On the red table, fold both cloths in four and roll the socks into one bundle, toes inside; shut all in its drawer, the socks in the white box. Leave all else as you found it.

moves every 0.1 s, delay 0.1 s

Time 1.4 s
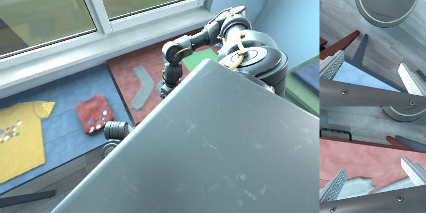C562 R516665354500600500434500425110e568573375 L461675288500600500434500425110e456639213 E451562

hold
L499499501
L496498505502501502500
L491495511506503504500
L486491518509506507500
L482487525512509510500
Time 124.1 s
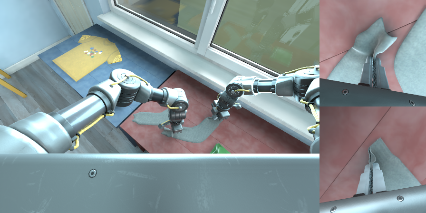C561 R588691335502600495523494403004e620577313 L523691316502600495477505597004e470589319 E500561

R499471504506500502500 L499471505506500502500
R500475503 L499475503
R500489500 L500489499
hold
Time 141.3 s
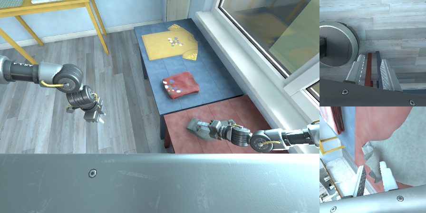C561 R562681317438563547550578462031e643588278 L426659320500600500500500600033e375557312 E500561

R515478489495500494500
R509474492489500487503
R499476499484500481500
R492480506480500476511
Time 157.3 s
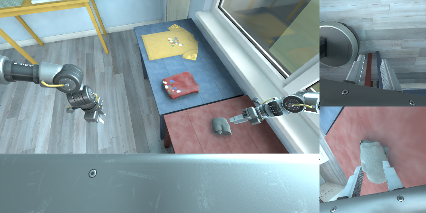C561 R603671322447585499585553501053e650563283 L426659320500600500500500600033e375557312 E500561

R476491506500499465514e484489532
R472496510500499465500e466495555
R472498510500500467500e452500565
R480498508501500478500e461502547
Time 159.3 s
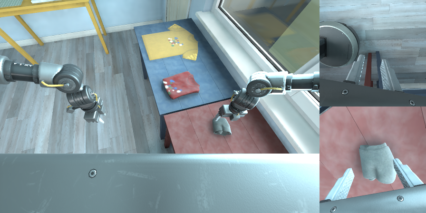C561 R593673323500600499600500499095e635563304 L426659320500600500500500600033e375557312 E500561

R504523492
R502528495
R501530498
R500528499501501500460
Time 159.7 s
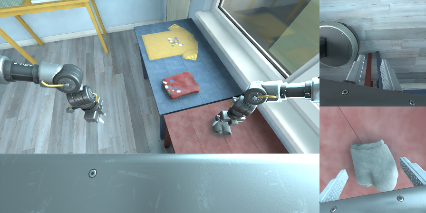C561 R594684321500600499600500498107e634570303 L426659320500600500500500600033e376557312 E500561

R500518500501501500460
R500507500501500500460
R500500500500500500490
R500499499500500500490
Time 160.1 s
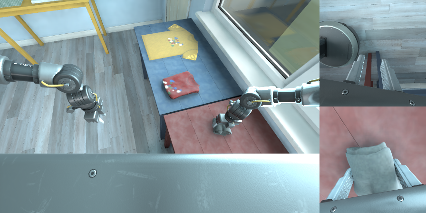C561 R594688321500600500600500497066e633573303 L426659320500600500500500600033e375557312 E500561

R500499500500500500490
R500500500500500500490
R500500500500500500490
R500500500
R500500500500500500490
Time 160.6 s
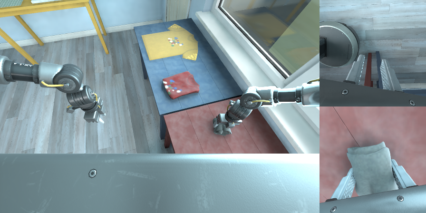C561 R594688321500600500600500497056e633573303 L426659320500600500500500600033e375557312 E500561

R500500500500500500490
R500500500500500500490
R500500500500500500490
R500500500500500500490
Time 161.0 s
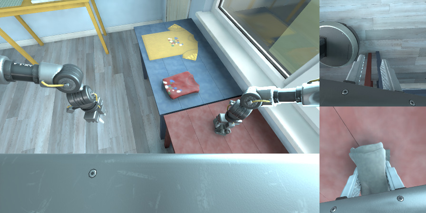C561 R594688321500600500600500497037e633573303 L426659320500600500500500600033e375557312 E500561

R500500500500500500490
R500500500500500500490
R500500500500500500490
R501500500500500500490
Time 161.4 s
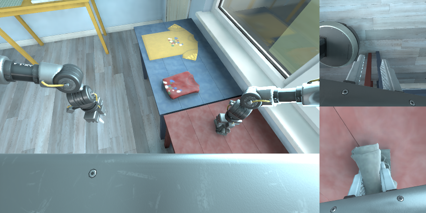C561 R594688321500600500600500497021e633573303 L426659320500600500500500600033e376557312 E500561

R501501500500500500490
R500501500500500500490
R500498500500500500491
R500485500500500500492
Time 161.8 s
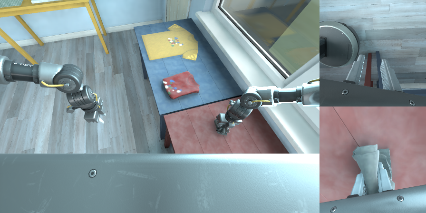C561 R594688321500600500600500497017e633573303 L426659320500600500500500600033e375557312 E500561

R500472501500500500492
R500464504e507474501
R500464508
R499465517
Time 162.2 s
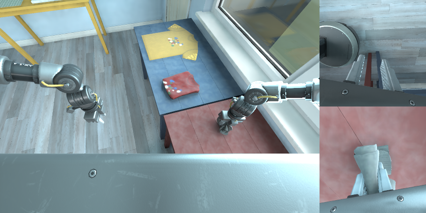C561 R594677322500600500600500497017e636564303 L426659320500600500500500600033e375557312 E500561

R500467526
R500469531
R500473530
R499483519
